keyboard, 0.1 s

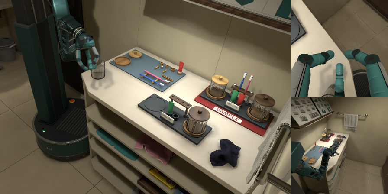R -220 659 1012, 27 82 -50, -88 42 22, 28, tips 0 -22 152, 19 11 153, -19 11 152. Base. Camera 821, 5 63 77, 100 -8 0

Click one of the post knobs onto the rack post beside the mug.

> d22 f1 w16 i1 q2 j1
